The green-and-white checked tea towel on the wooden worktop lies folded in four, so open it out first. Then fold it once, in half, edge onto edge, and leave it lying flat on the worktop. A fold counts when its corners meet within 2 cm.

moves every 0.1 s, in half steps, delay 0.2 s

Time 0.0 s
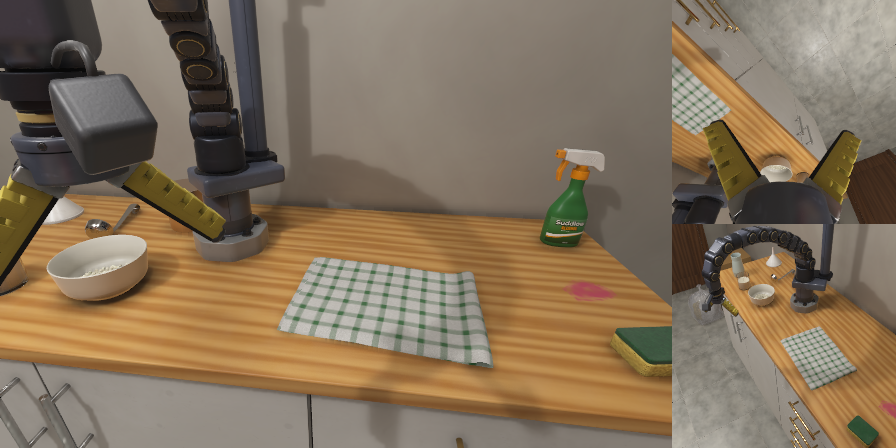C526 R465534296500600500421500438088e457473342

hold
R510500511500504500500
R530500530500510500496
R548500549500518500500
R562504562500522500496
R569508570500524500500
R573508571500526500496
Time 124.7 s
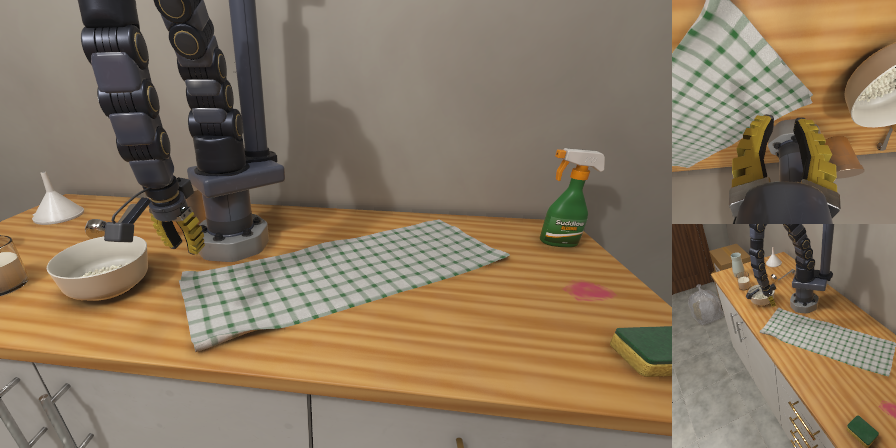C526 R440570371500597523405493530032e436475365

R542448433474500499500
R542450429485500500518
R539456430
R537462434498500499510
R532472446
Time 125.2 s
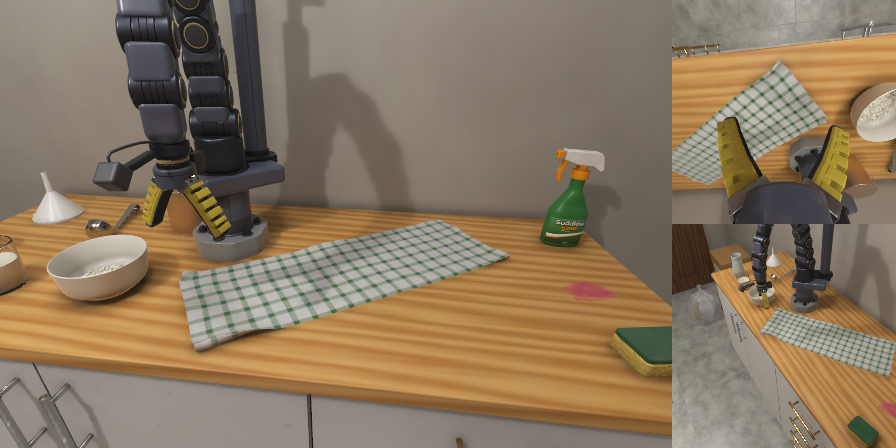C526 R451555353500600500405500531079e445462375

R522482462
R512492479
R503498493
hold
hold
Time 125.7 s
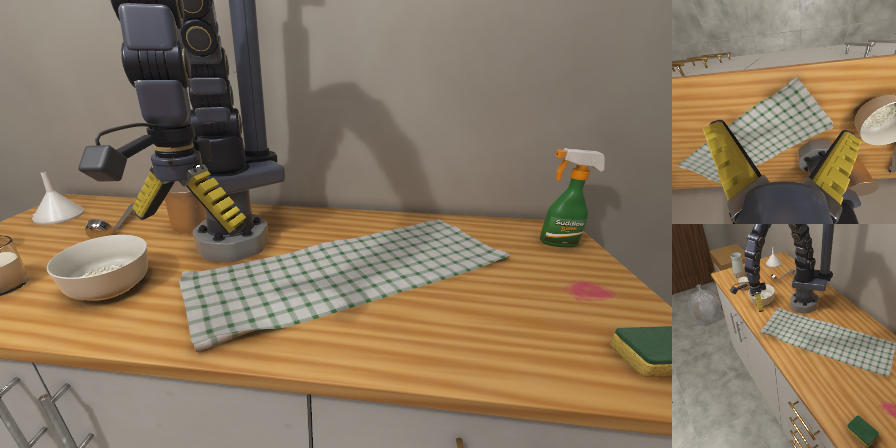C526 R457549342500600500405500531088e450460370

R498514504500486500495
R497526507500472500489
R498532510500466500500
R499532511500466500494
R498534508500466500500
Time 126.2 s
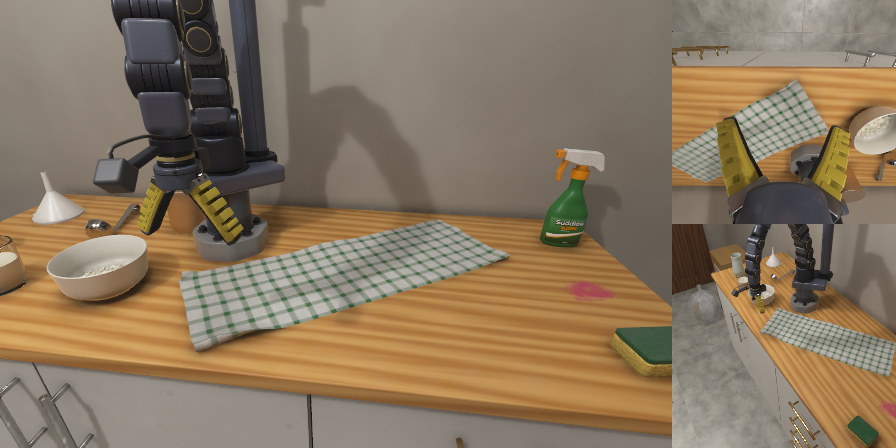C526 R457553343500600500402500518078e449462369

R497536507500466500491
R498540508500468500500
R498542508498468499490
R498546510500466500500
R498554508499466502483
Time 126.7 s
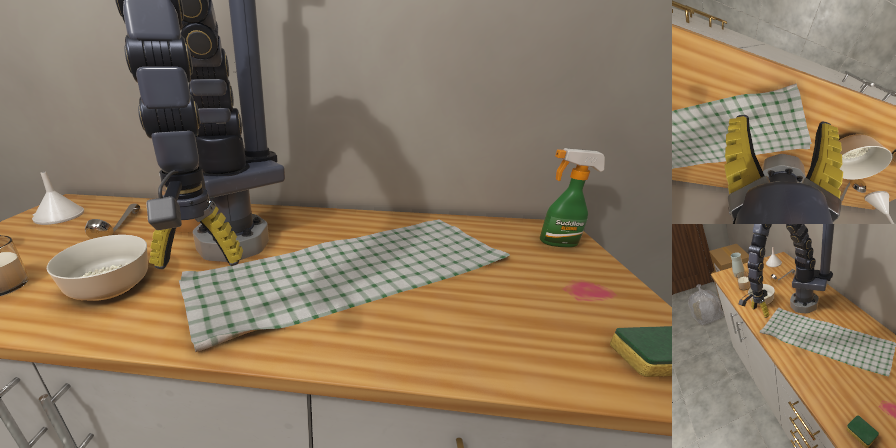C526 R457563345500600500401500486062e448468365

R501568507499468502500
R501578507500472500490
R500580504500482500500
R501576503500492500500
R502560501
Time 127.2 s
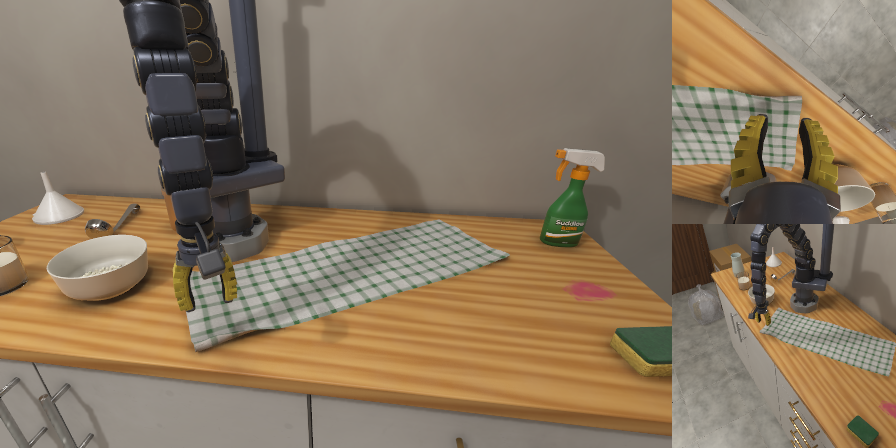C526 R457581347500600500409500458037e451481357

R502544501
R500524500
hold
hold
hold
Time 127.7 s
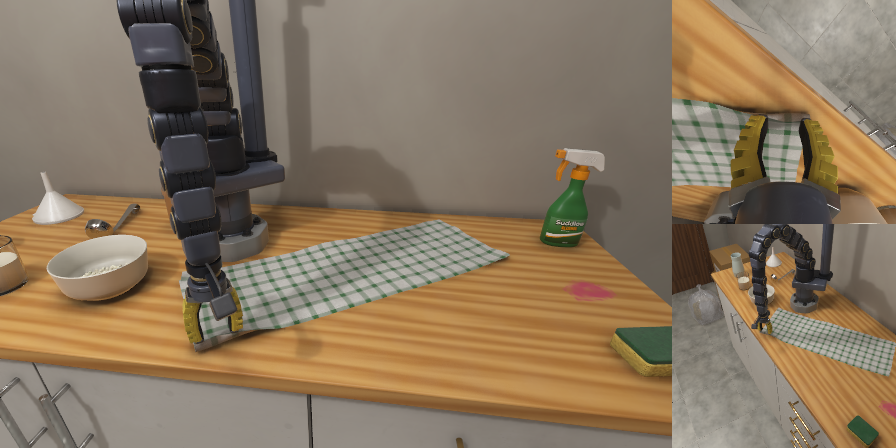C526 R457593347500600500410500456037e455495351

R500500500
R501504498
R502508496
R503508495
R503506493
R503506493
R504508495
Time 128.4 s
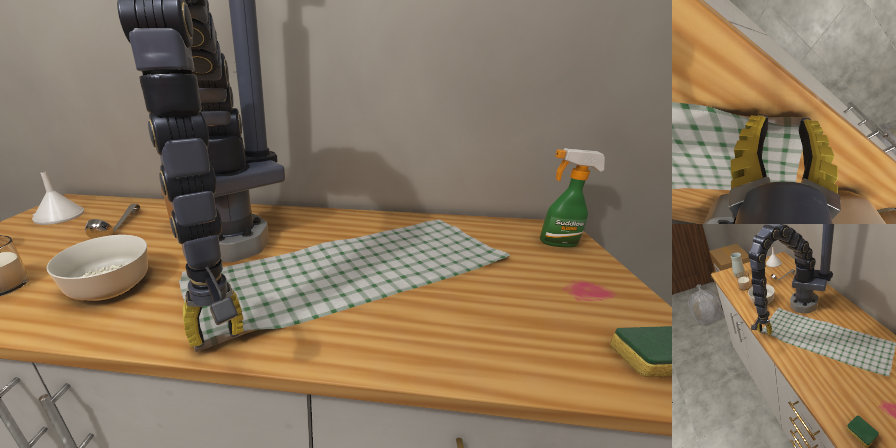C526 R457594347500600500410500457037e455496350

R504510495
R503510495
R502510496
R502510496
R502510496
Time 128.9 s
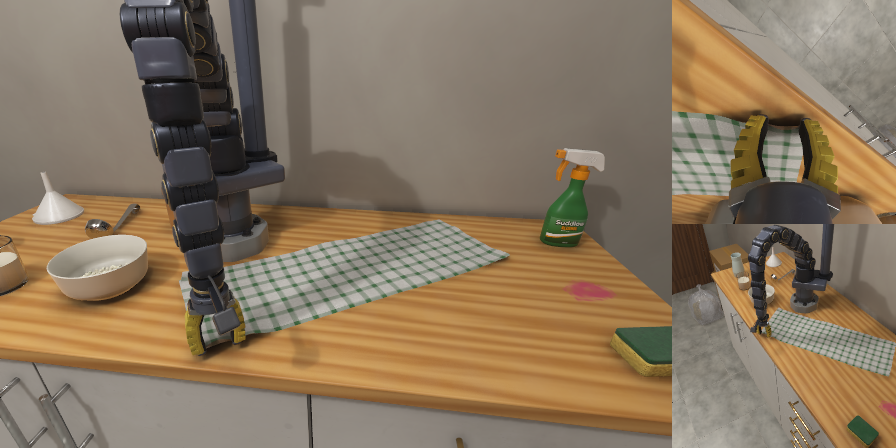C526 R458597345500600500410500457037e456498349

R501510498
R500508500
R500500500
hold
hold
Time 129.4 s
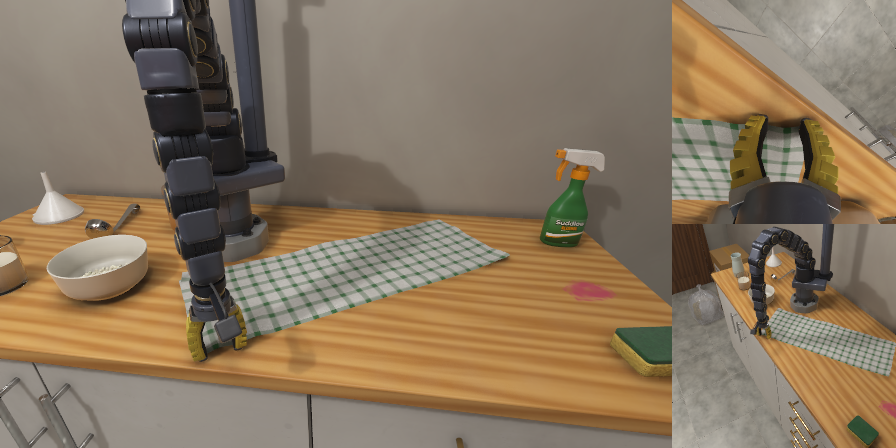C526 R458599344500600500410500457037e457500348

hold
hold
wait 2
R501498498
R500490500
R500476500498500499516
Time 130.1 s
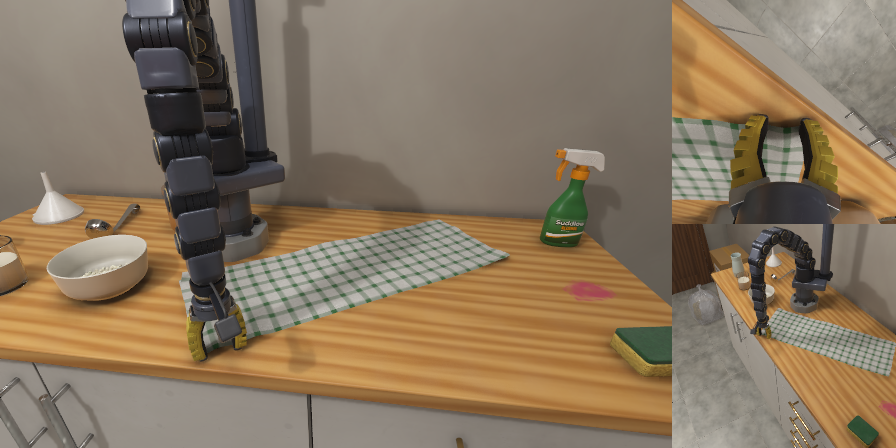C526 R458599344500600500410500457036e457500348

R500450500
R500428500500500500530
R500408500
R499398502502500501518
R497396501
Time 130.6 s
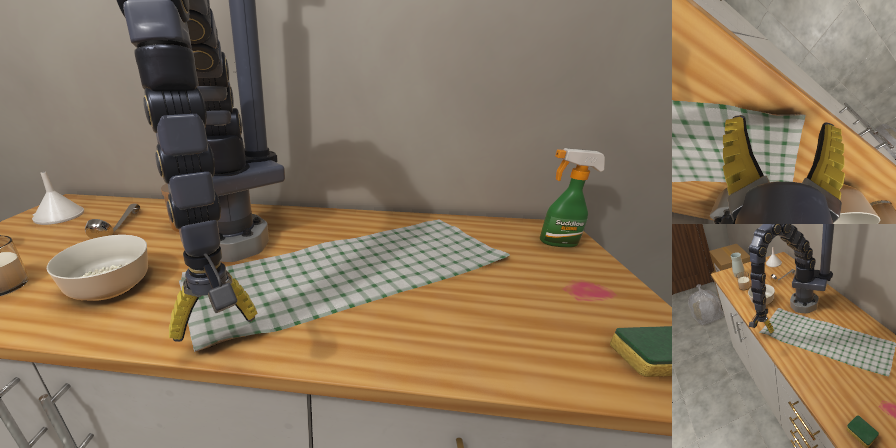C526 R458586344500600499410500456075e455490352

R500400500
R500418500
R500440500
R500466500
hold
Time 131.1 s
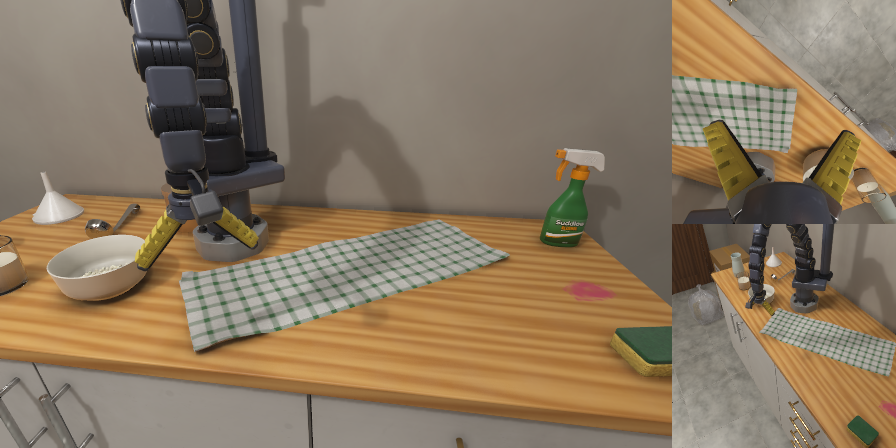C526 R458560344500600499410499456088e448468365

hold
hold
hold
hold
hold
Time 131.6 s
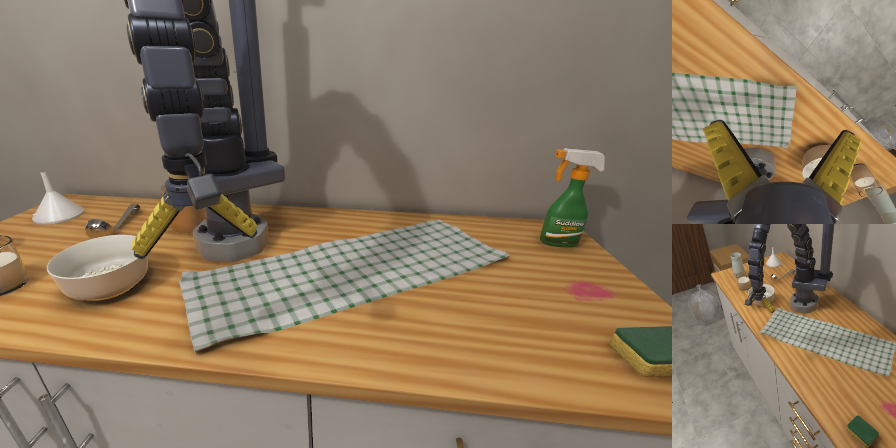C526 R458557344500600499410500456088e447466367

hold
hold
hold
hold
hold
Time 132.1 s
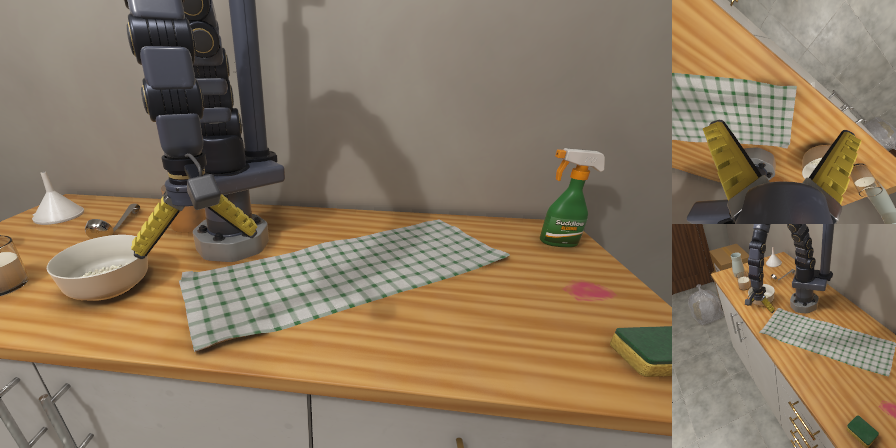C526 R458557344500600499410500456088e447466367

done
